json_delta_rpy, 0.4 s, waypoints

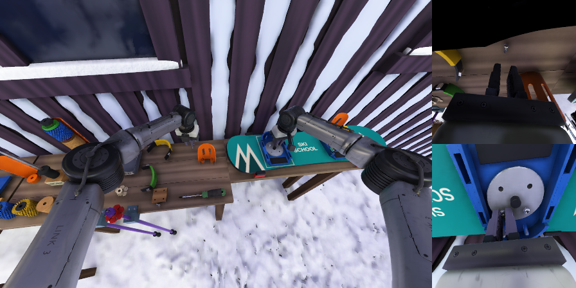R 627 -360 65, 0 1 -100, -9 100 1, 10. L 667 75 76, 0 0 -100, -25 -97 0, 16. Base. Head -6 55. Camera 232 -8 659, 57 -6 -82, -11 -99 0

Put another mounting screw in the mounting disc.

{"right": {"position": {"x": 0.1, "y": 0.9, "z": 4.0}, "rotation": {"roll": 0.2, "pitch": 0.2, "yaw": 0.1}, "grip": 0.00}, "left": {"position": {"x": -2.3, "y": -1.6, "z": -54.4}, "rotation": {"roll": -0.1, "pitch": -0.4, "yaw": 3.8}}}
